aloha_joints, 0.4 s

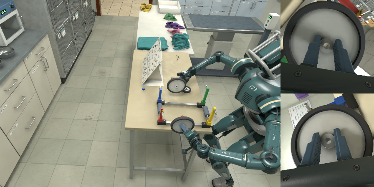R joints 39 73 -58 110 4 11 -16, 525 -228 934, 71 69 -13, -18 0 -98, 24. L joints 70 65 -85 88 -11 44 19, 539 211 933, 35 -91 -21, 49 -1 87, 24. Torso joints 328. Base. Camera 828 989 1882, -1 -75 -66, -100 -1 4
[1.216, 1.128, -1.491, 1.533, -0.192, 0.766, 0.329, 0.22, 0.678, 1.280, -1.005, 1.913, 0.064, 0.189, -0.284, 0.22, 0.328, 0.000, 0.000, 0.000]

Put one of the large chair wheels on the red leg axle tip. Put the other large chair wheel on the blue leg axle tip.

[1.290, 1.001, -1.534, 1.345, -0.165, 0.838, 0.340, 0.00, 0.923, 1.194, -1.197, 1.776, -0.032, 0.214, -0.142, 0.00, 0.328, 0.000, 0.000, 0.000]
